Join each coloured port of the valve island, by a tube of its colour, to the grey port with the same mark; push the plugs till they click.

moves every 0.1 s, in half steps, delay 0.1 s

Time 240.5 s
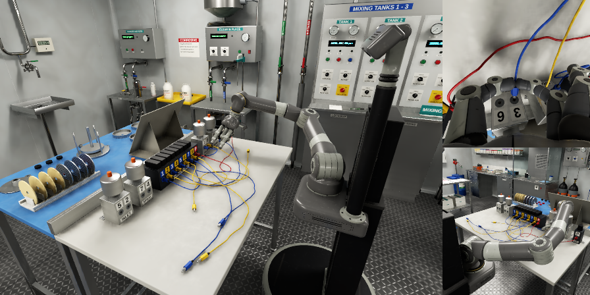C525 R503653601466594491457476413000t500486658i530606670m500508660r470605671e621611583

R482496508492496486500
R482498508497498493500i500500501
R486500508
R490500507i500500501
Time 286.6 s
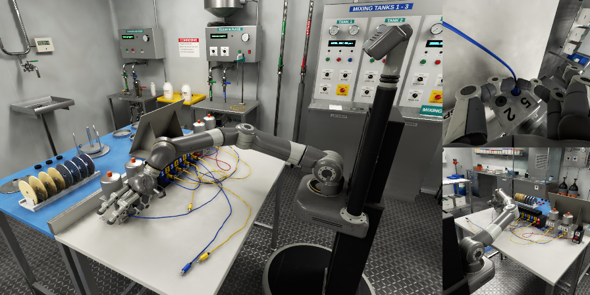C525 R413652433451577459462439431000t500486658i530594676m500509661r470595676e528609518

R498498501500502500500t500491500i500519490m500510499r500522487
R501498502t500489500i500521487m500513499r500520487
R505490507t500489501i500516489m500512501r500513490
R514478507500498500500i500512490m500506501r500510492
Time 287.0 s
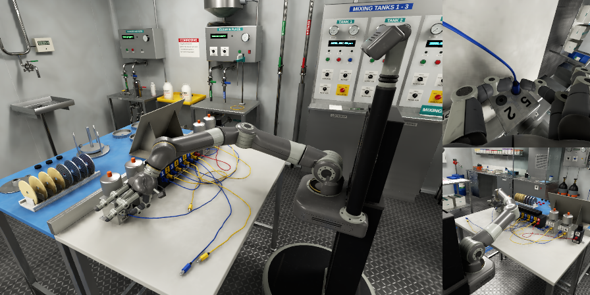C525 R413652434450577460461439431017t500479657i530616665m500519659r470616664e528608518

R527456506503490501500t500497500r500507494e512484519
R533444510506482504500t500500501i500504496
R533446510507474506500t500501500i500503497
R530454509509468507500
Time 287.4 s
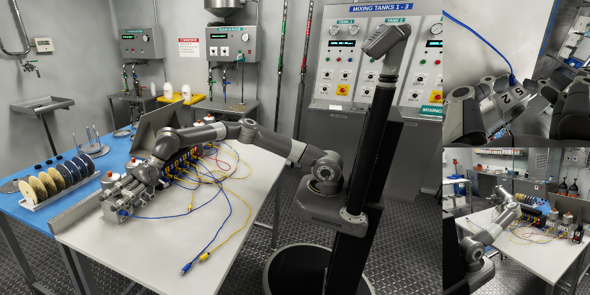C525 R419642435452577457470440426025t500475658i530621661m500523660r470624657e531604522

R526462511510464509500
R527466512510466509500i500503497
R530470515509466507500
R531472513511466506500i500503497e506496508
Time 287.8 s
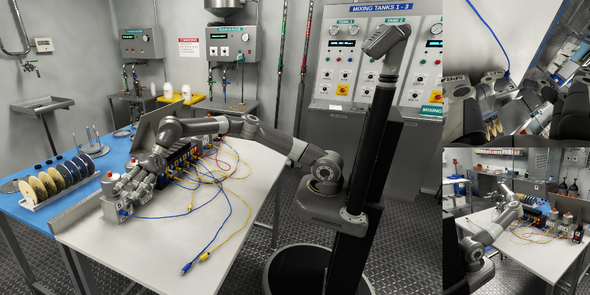C525 R426634438459577452495445417024t500475657i530619662m500523660r470625657e534600525

R533476516511466506500i500503497
R534480518509466507500i500503497
R536482519509466507500i500503497
R537486521511466506500
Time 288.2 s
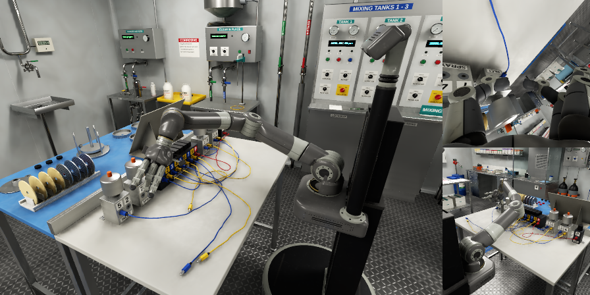C525 R434629441468579448521452415024t500475657i530617664m500523660r470625657e536599529

R537490521512466508500
R538494523510464509500i500506495
R536498524509466507500i500506495
R536502524511466506500e508498514
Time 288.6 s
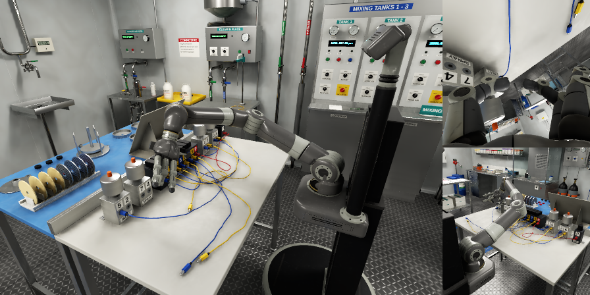C525 R442627446476582447546462420024t500475657i530617664m500523660r470625657e539596533

R538504523511466506500i500505496
R536508524511466506500i500505496
R535510526511466506500i500505496
R534512524509466507500i500504496
